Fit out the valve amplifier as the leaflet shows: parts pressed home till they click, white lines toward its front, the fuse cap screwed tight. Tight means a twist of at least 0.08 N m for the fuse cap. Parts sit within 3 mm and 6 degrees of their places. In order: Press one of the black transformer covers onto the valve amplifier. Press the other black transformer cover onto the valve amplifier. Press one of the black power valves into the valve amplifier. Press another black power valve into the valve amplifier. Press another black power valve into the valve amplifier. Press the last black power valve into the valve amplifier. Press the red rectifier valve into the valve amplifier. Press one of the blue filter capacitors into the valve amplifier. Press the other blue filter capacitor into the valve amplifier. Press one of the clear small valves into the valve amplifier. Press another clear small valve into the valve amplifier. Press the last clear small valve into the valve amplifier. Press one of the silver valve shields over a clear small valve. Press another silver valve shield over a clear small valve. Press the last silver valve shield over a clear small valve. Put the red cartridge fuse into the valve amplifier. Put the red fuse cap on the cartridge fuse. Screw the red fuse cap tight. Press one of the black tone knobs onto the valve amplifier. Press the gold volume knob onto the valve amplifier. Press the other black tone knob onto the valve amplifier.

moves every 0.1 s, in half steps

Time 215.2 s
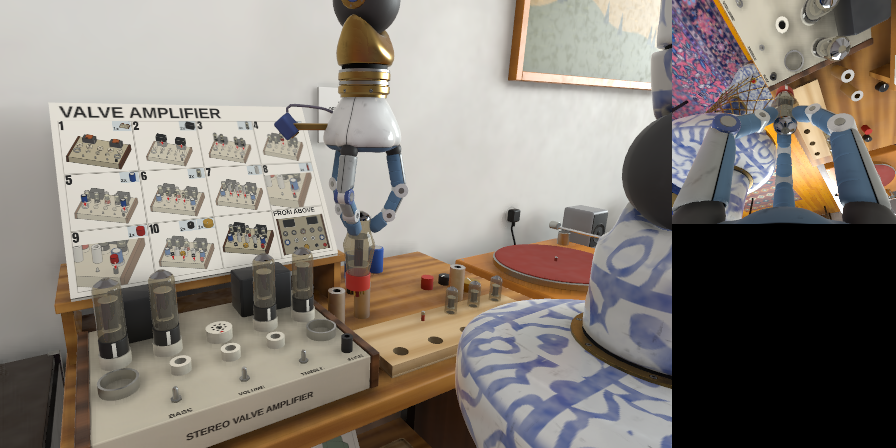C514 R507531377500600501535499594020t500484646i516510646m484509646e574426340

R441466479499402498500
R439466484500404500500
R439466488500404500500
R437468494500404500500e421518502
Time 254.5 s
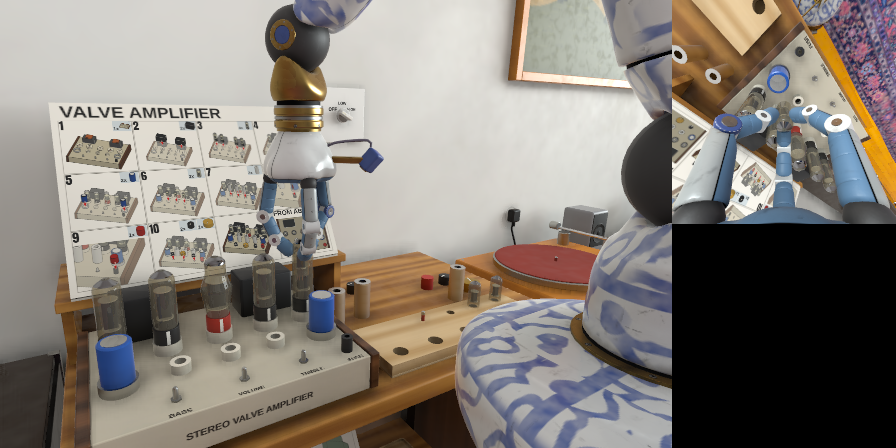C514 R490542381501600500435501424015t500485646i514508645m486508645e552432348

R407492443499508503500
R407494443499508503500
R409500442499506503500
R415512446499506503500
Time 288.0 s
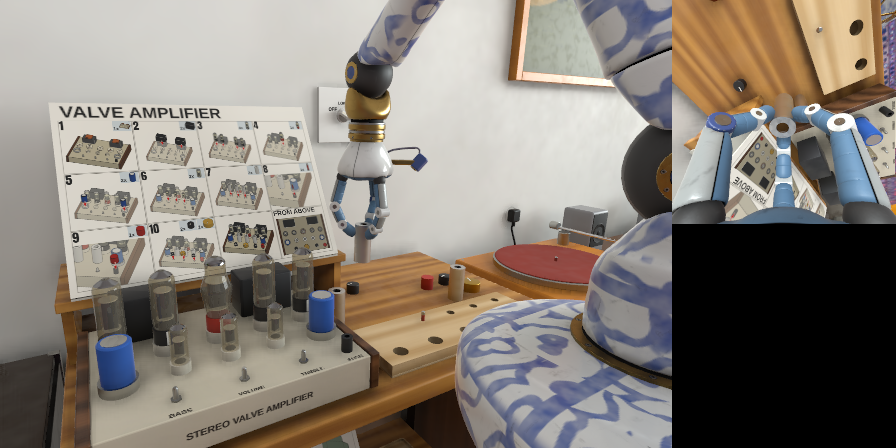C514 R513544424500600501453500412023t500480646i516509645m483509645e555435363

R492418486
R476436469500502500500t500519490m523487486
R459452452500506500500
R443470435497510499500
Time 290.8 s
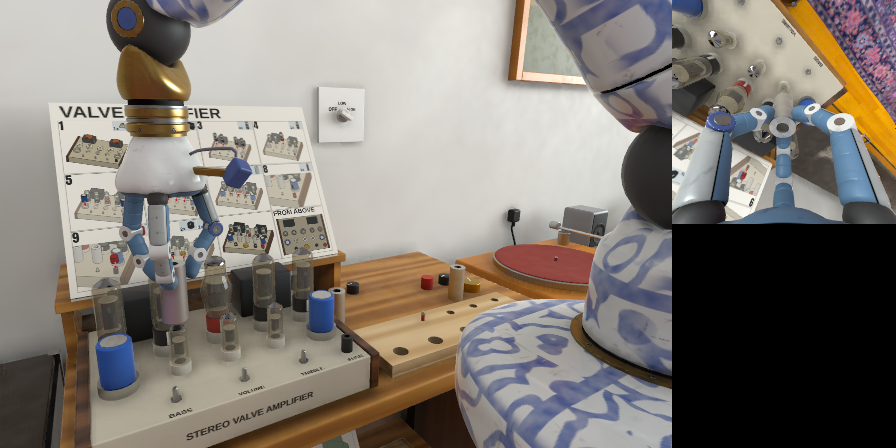C514 R455542360500600500426500433023t500480646i516509646m483509646e531443343

Ri486490492m515490492
hold
hold
R503502497
hold
R503502497
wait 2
R503504497502500499500
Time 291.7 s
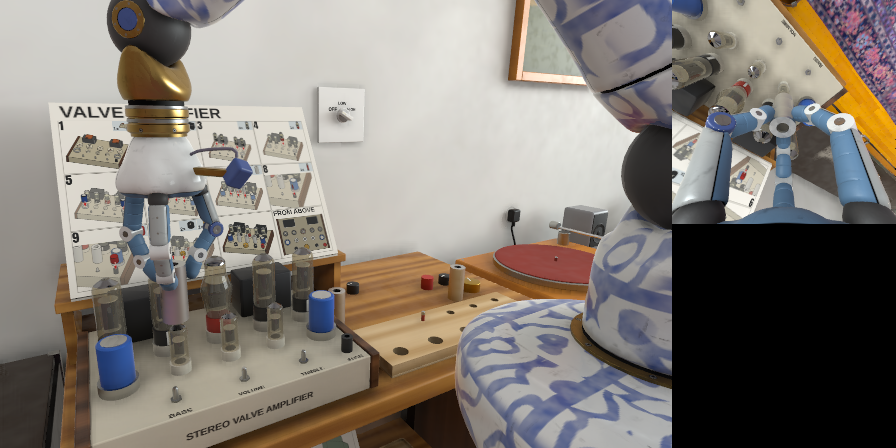C514 R455543360500600500426500433023t500480646i516509646m483509646e531443343

R504508494
R504512494502500499500
R503518497
R501530497
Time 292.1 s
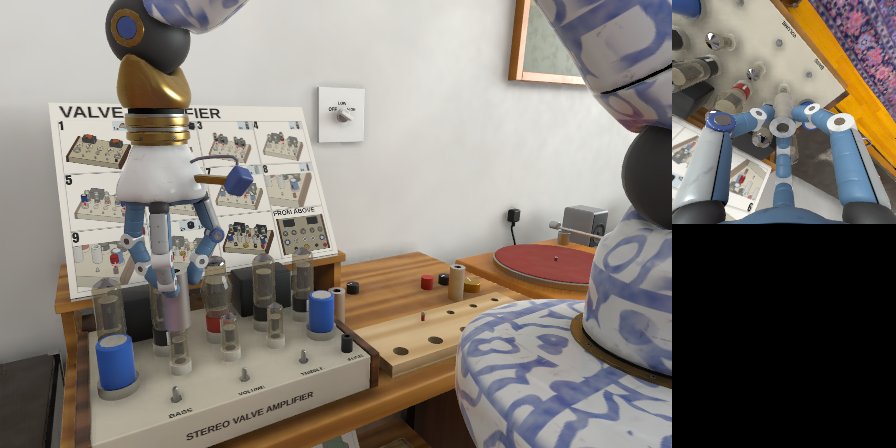C514 R456545359501600501426501433023t500480646i516509646m483509646e530444342

R501540497
R501540497
R503536497
R503524497
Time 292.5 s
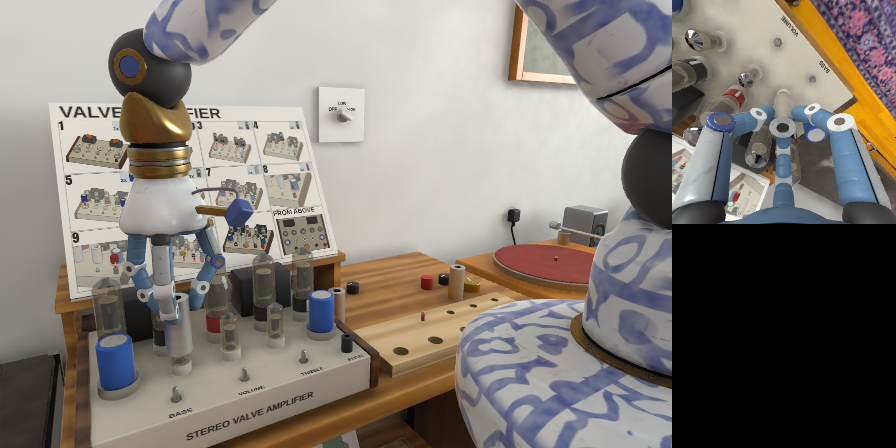C514 R456552359501600501426501433023t500480646i516509646m483509646e527447343

R501514497
R502508499
hold
R503502497
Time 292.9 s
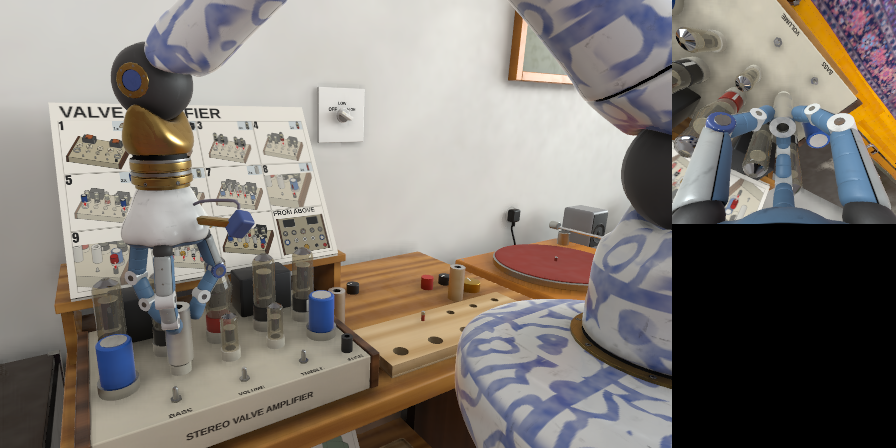C514 R456555360501600501426501433023t500480646i516509646m483509646e526447343

hold
hold
hold
R501502497t499519490i479486487m522486486
R501504497503500501500t499522488i476485484m525484483
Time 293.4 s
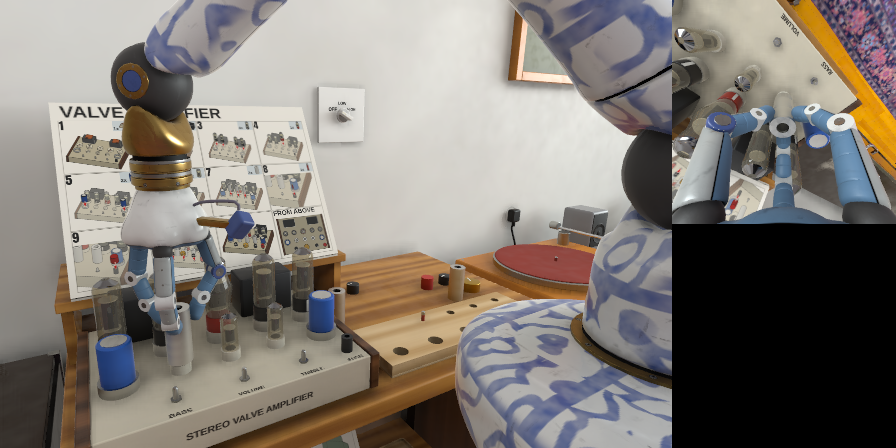C514 R456556360500600501426501433023t500480645i516509646m483509646e526447343

R501508497i475484483m525484482
R501510497
R501516497
R501518497
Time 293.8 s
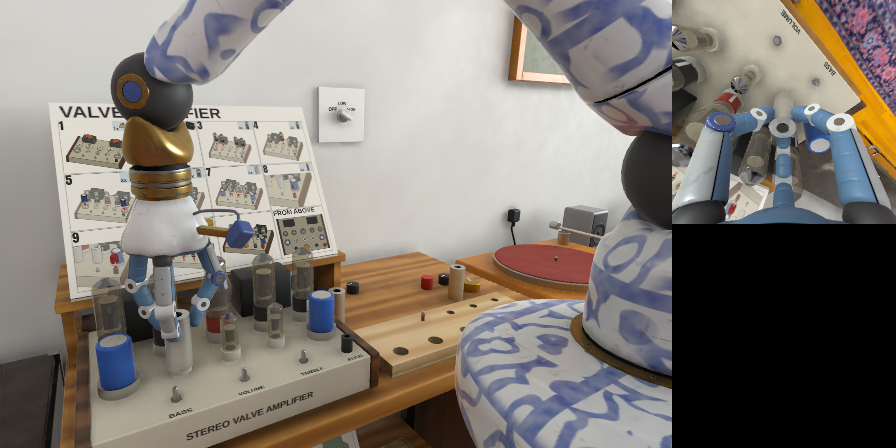C514 R455558360500600502426502433022t500480645i516509646m483509645e525448343

R503518497
R503518497
R503522497t499524486i474484482m526483481
R503526497t499527484i471482478m530481477
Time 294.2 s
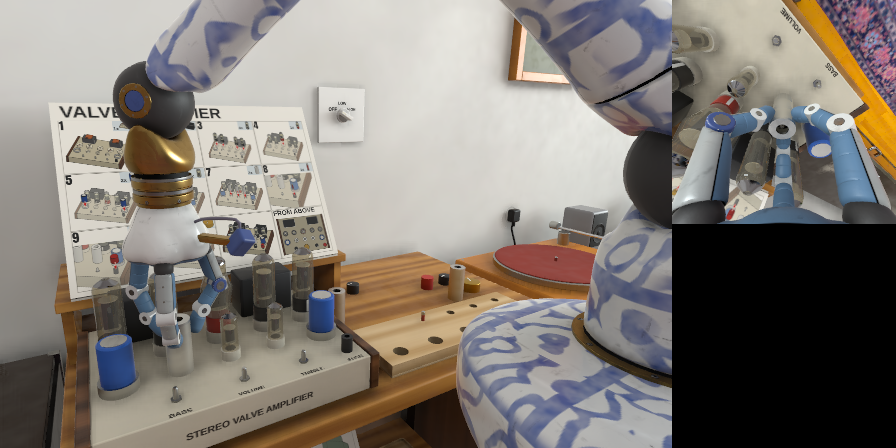C514 R455560360500600502426501433022t500480645i515509645m483509645e524449343

Rt500528483i466481472m534481473
R503522497t500529483i465480471m535481472
Rt500529482
hold
R503518497
R503506497
R501494497
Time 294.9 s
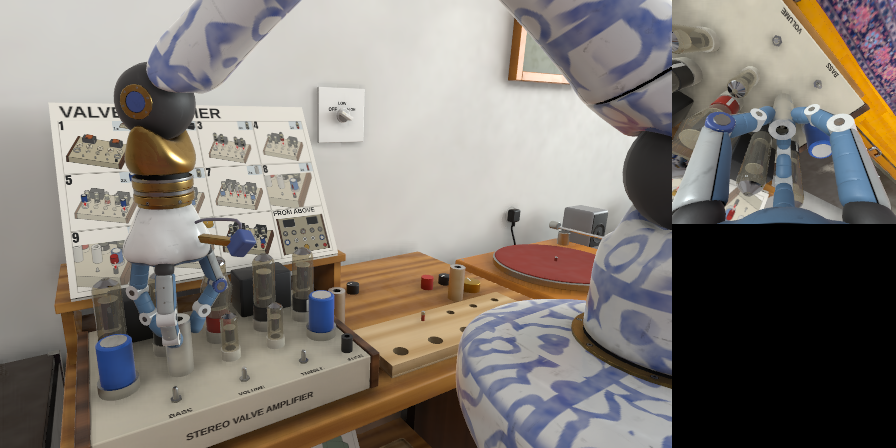C514 R456560360500600502426501433021t500480645i515509644m483509645e524449343

R501494497
Rt500527484i467481473m533481474
Rt500528484i467480472m534481473
Rt500529482i465480470m535480471
Rt500523488i472484480m528484481
R503498497t500508497i489494495m511494495
R503502497t500499500i500501500m500501500
Ri501501500m499501500
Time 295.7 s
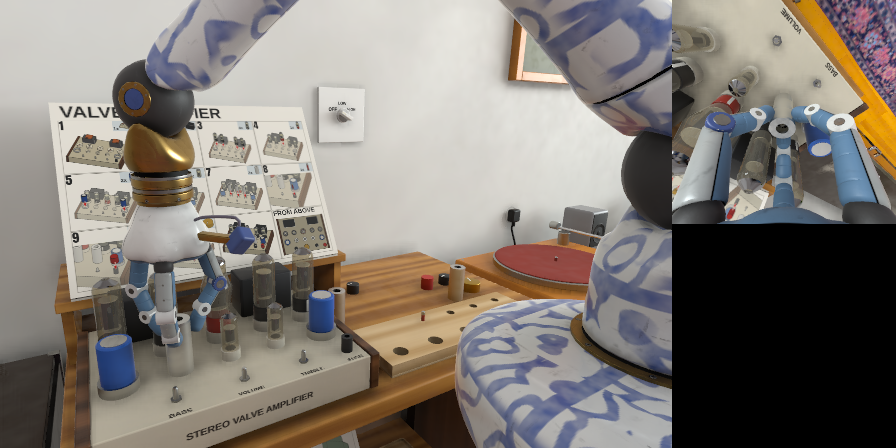C514 R455559360500600502426501433023t500479645i516509646m483509646e524449343

Rt500499499i501501499
Rm500500499
hold
R501500497
R501488497
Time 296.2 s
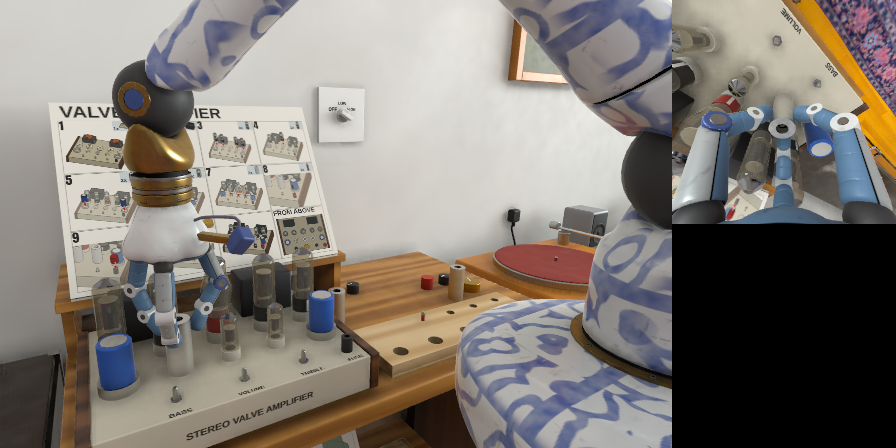C514 R455559360500600502426502433028t500477645i517511645m481511645e524449343

R503474497t500499500i501500500
R503454497
R504436498m500501500
R517434504i503502501m498502501
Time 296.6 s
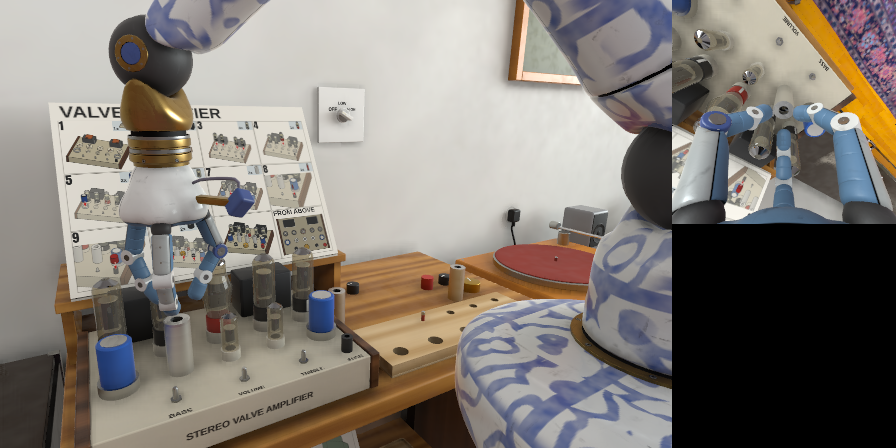C514 R456548360500600502426501433029t500476645i518511645m481511645e528445343

R531440511t500499501i504502501m497502501
R550454522t500498501i504502501m497502501e526482515
R570470534499502498500t500498501e534480519
R583484544i502501501m498501501e536482524
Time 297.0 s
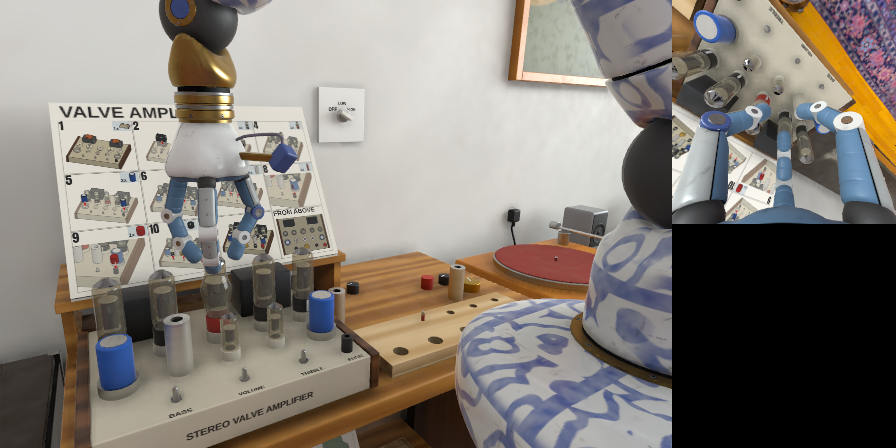C514 R466539365500600502425501434034t500475646i522512646m478513646e540437343

R586494551499502498500t500499501
R581498560499502498500
R574500569
R568500576499502498500
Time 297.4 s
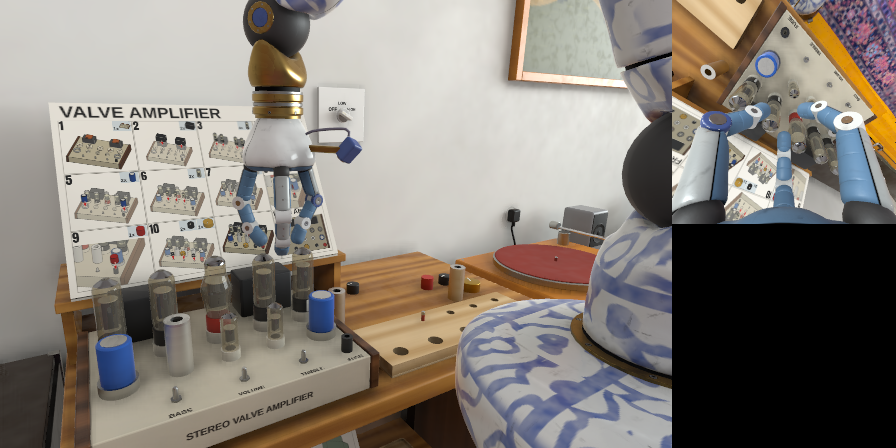C514 R485538381500600501425500434037t500474647i523513647m477513647e551432346

R561500579
R552502584500502500500
R548504589
R544512586501502497500
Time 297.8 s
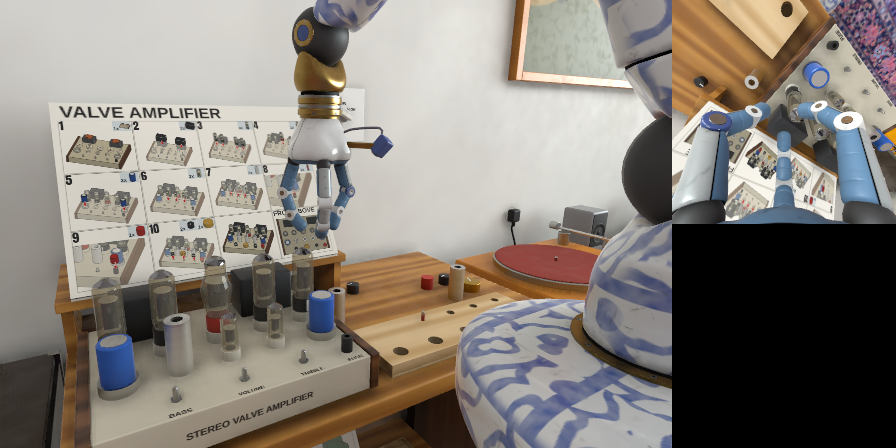C514 R496538401499600500424499435037t500474647i523513647m477513647e554432352

R540524581
R530538561502502499500
R521552539
R511566517
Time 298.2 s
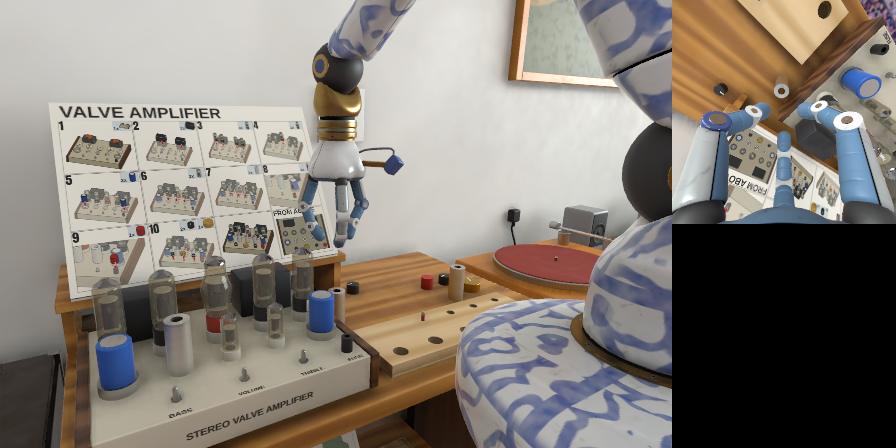C514 R502548413500600500423500436037t500474647i523513647m477513647e551435360

R506576504e444544547
R504572498
R500558496
R500540496
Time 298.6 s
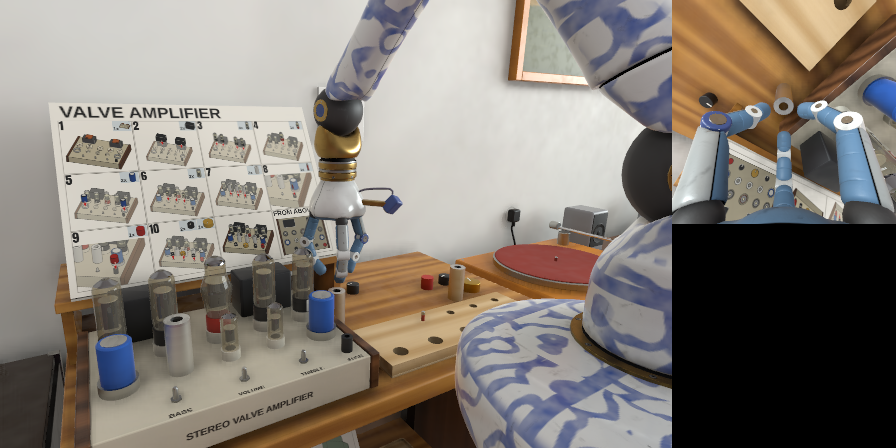C514 R502562413500600500423500436037t500474647i523513647m477513647e544441365

R503524497
R503512497
R501506497
hold
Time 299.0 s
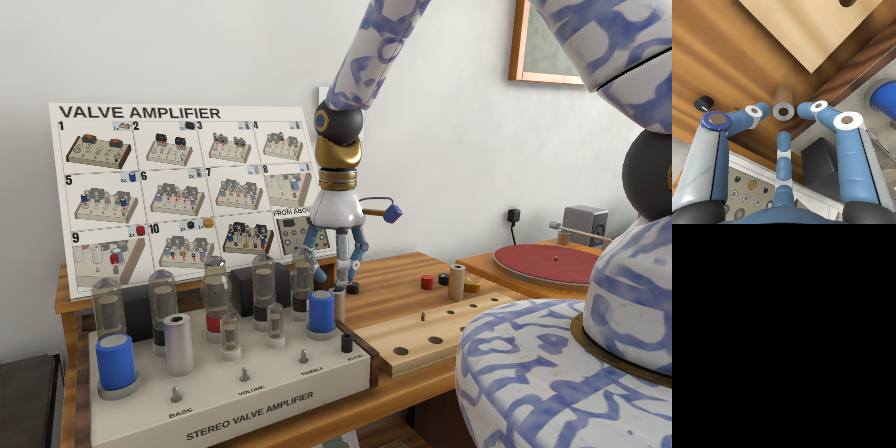C514 R502565413500600500423500436037t500474647i523513647m477513647e542442366

R501502497
hold
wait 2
R501508497
R501518497
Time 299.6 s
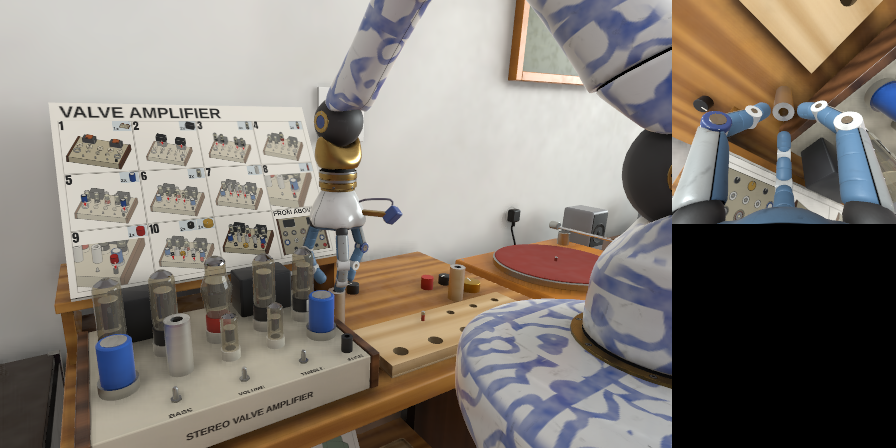C514 R502566413500600500423500436037t500474647i523513647m477513647e542442367

R502524499
R503526497
R503524497
R501520497t500503500i497499500m502498500
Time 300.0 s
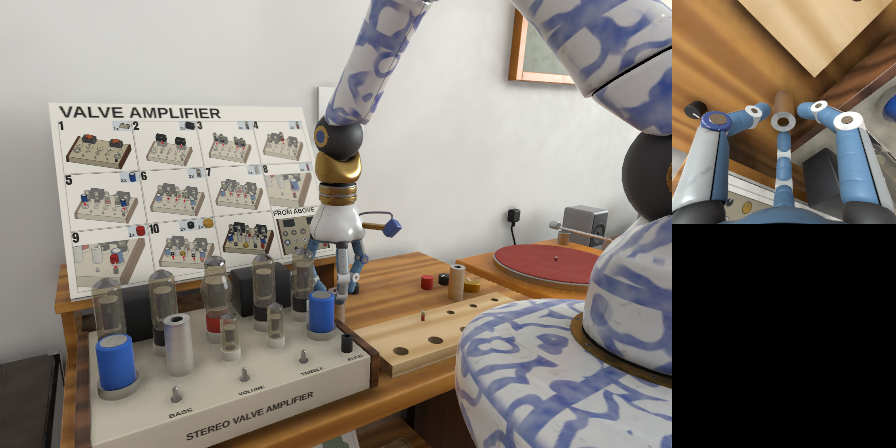C514 R502570413500600500423500436037t500474647i523513647m477513647e540445369

R501514497t500505500i496497500m504497500
Rt500505500i495497500
R501502497t500505500i496497500m505498500
Rt500504498i495497498m505498498
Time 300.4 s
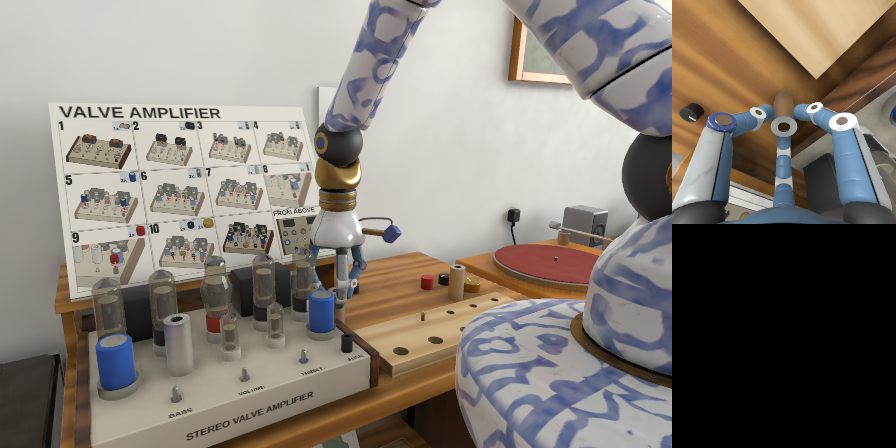C514 R502573413500600500423500436027t500479647i519511647m481511647e539446370

Rt500511495i487493493m514492493
Rt500516492i479489488m520488488
Rt500515493i481490489m518489489
Ri481489489m519489489
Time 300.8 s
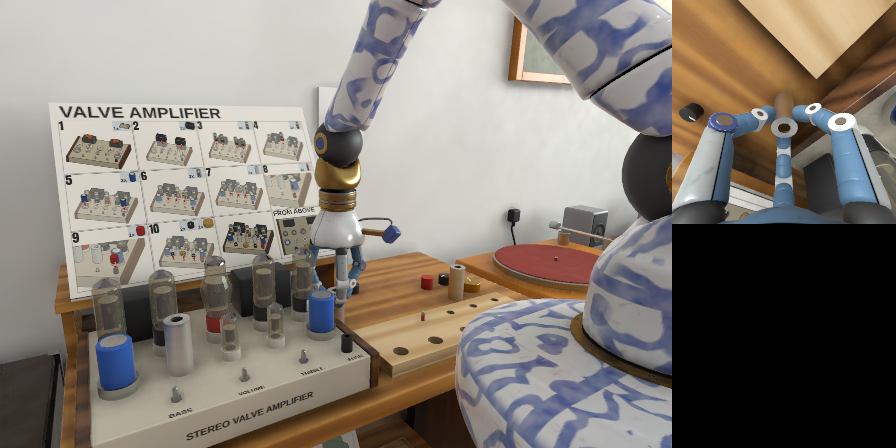C514 R502573413500600500423500436023t500481646i517510646m482510646e539446370

hold
R503490497
R503476497
R501460497
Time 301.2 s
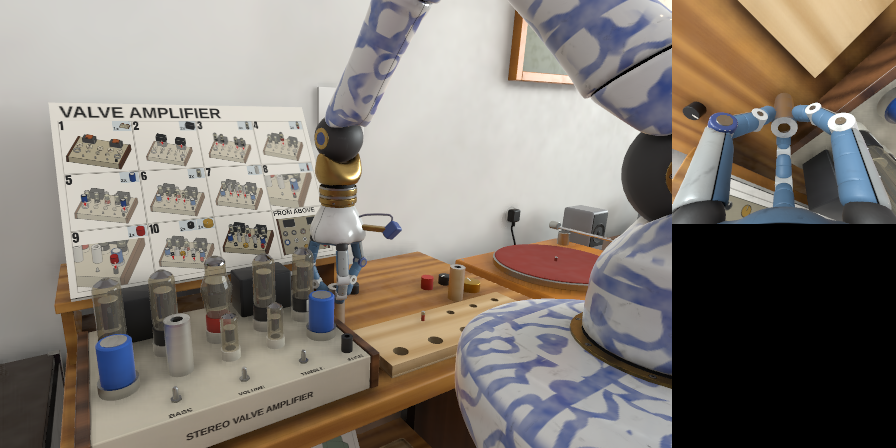C514 R502570413500600500423500436023t500481646i517509646m483510646e540444369

R502444499
R502424499
R501410497
R502400495
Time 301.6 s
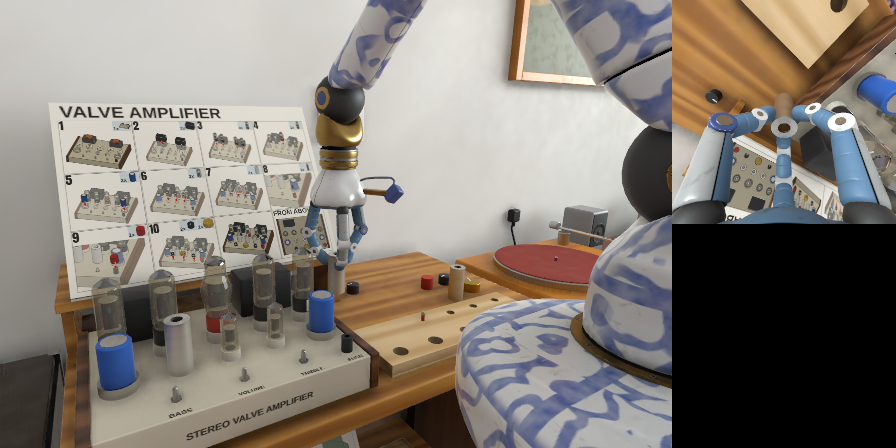C514 R502554414500600501423500436023t500481646i517509646m483510646e548438363

R500396496
R495406489
R487422479
R471440456
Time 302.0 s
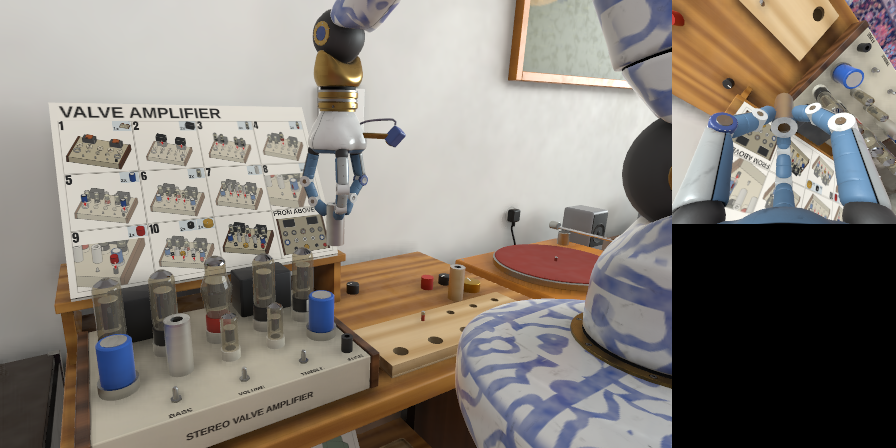C514 R501534412500600501423500436023t500481646i517509646m483510646e556432356

R455456434
R445474419498498501500e463512494
R438486413498496501500
R436494409
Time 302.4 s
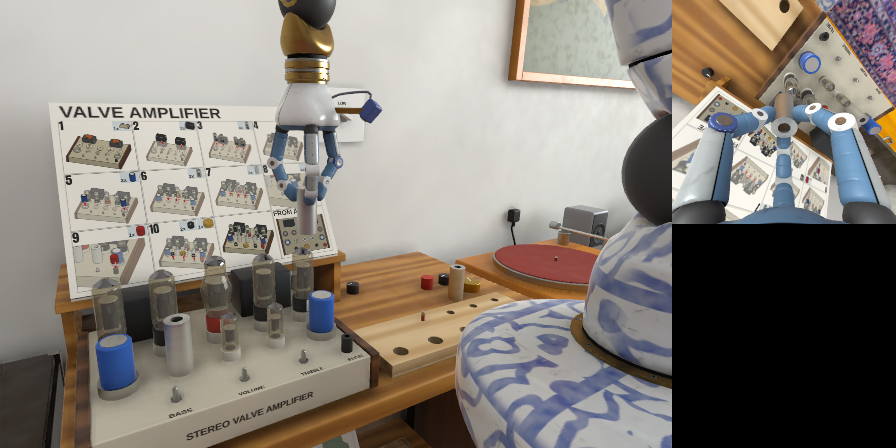C514 R491527398500600500424500435023t500481646i517509646m483510646e555431349

R436500408500498500500
R436504408i480490489
R439512410498498501500
R447526425498496501500
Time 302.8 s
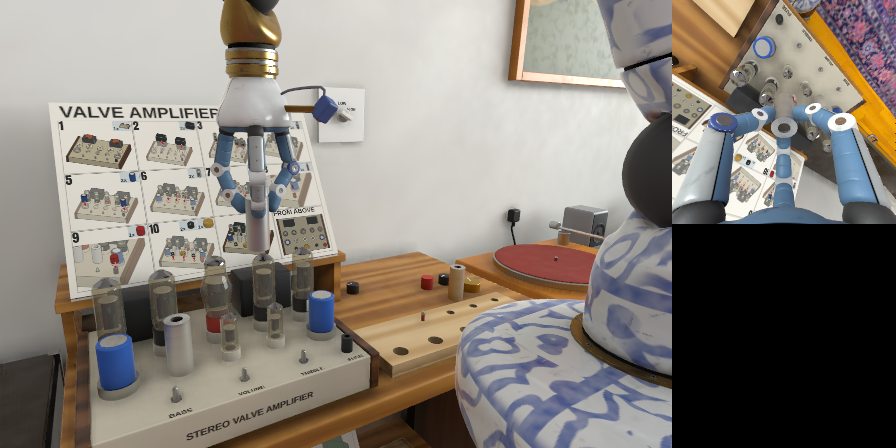C514 R475527376500600500425501434023t500481646i517509646m483510646e549433346

R460542441
R476552462
R490556480
R499544492
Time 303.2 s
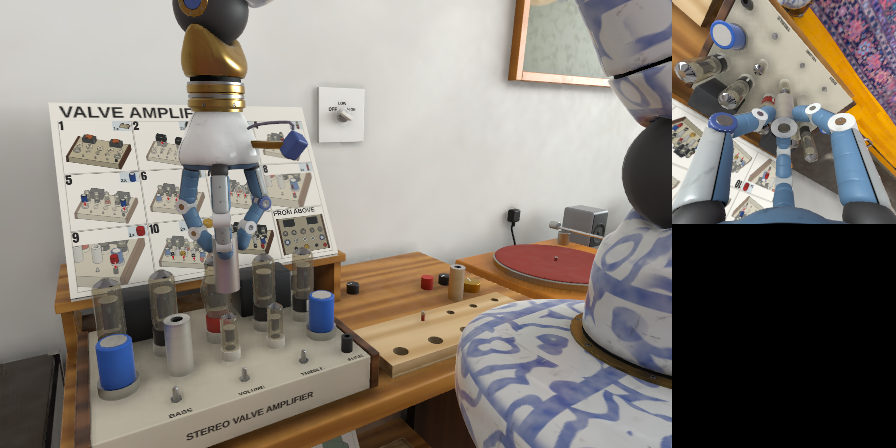C514 R469538367501600500426501433023t500481646i517509646m482509646e541437345

R503528497
R503514497
R501506497
R501504497
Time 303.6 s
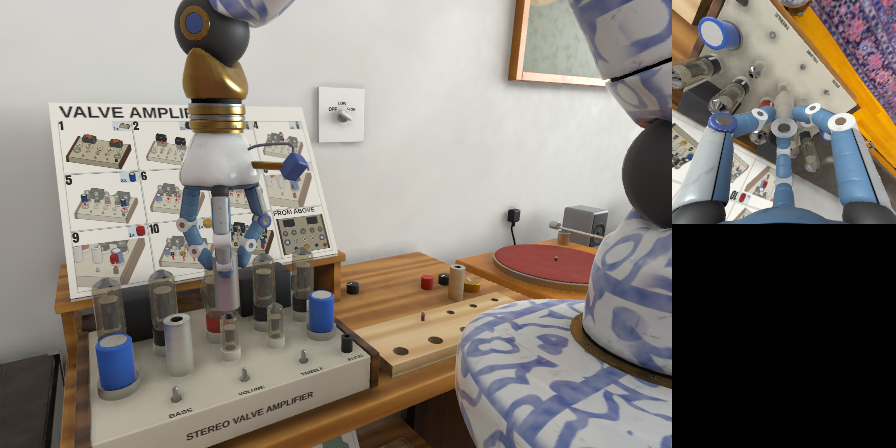C514 R469542367500600500426500433023t500481646i517509646m482509646e540438345

hold
hold
hold
R503502497
R505506496501500502500
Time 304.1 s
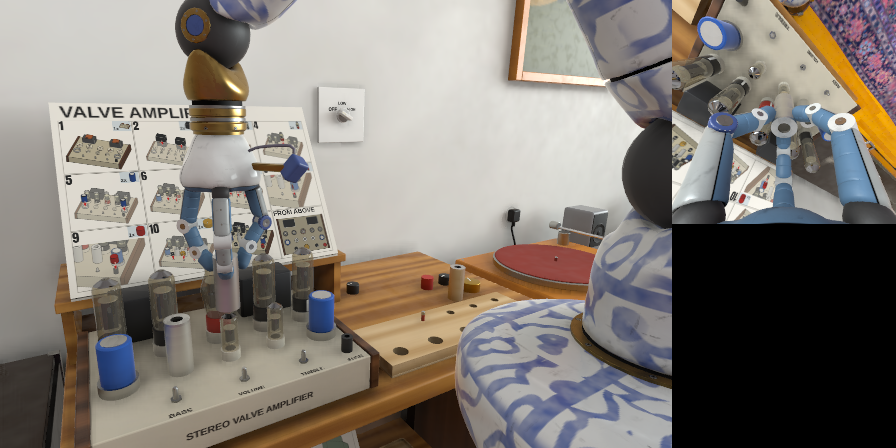C514 R469542367500600500426500433023t500481646i517509646m482509646e540438345

R503510497
R503512497
R501512497
R501514497
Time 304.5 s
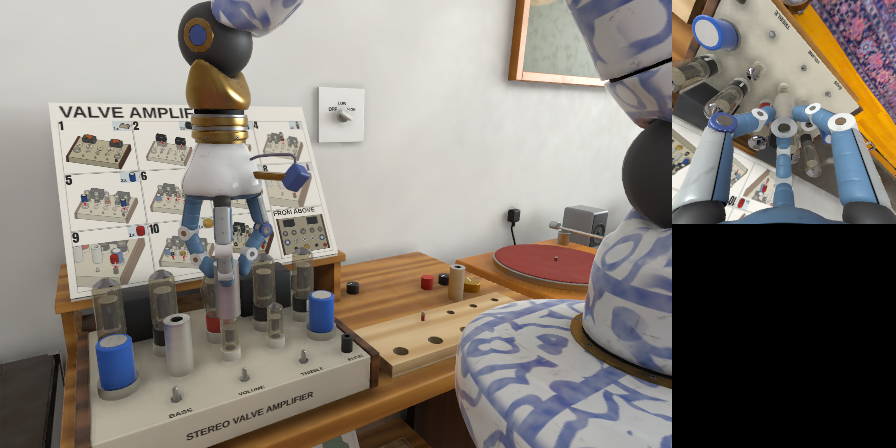C514 R469545367499600500426500433023t500481646i517509646m482509646e539438346

R503526497
R503538497
R501540497
R501536497i481490489m520491489
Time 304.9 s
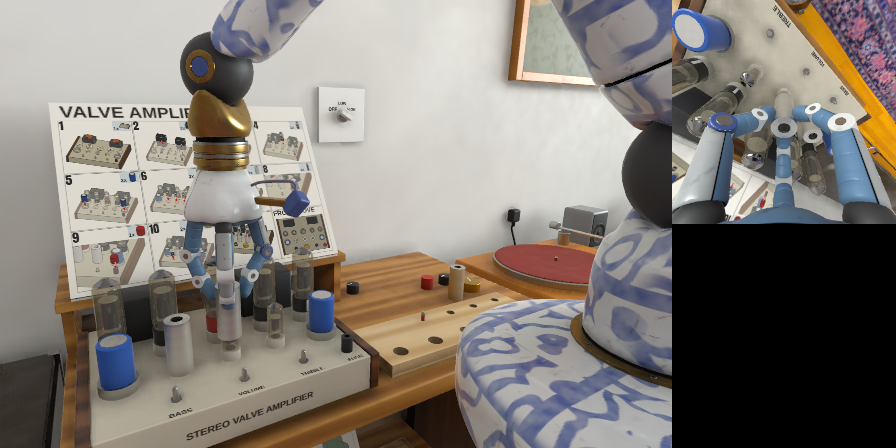C514 R469552367500600500426500433023t500481646i517509646m482509646e536440346

R501524497
R503514497
R503508497
hold
